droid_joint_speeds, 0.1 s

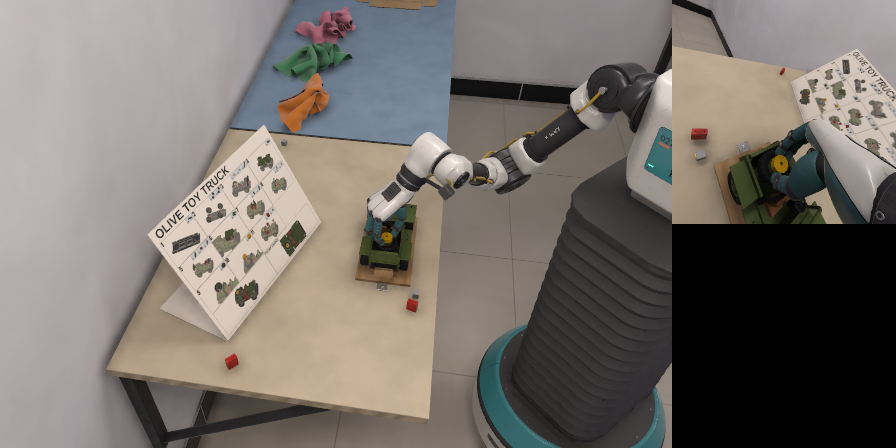R joints 18 28 114 20 -90 18, 497 -356 890, 0 0 -100, 99 -16 0, 22, tips 14 26 124, 24 63 126, 6 63 126, -10 40 66, -21 39 60. Torso joints 311. Base. Camera 1146 373 1877, -41 -59 -70, -82 58 -1

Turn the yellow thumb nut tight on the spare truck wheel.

[0.09, -0.26, -0.06, -0.48, -0.16, 0.27, 0.95, 0.001, 0.051, -0.010, -0.007, -0.019, -0.016, 0.002, -0.019, -0.008, 0.000, 0.010, -0.021, 0.010, 0.001, -0.014, 0.000, 0.000, 0.000, 0.00]
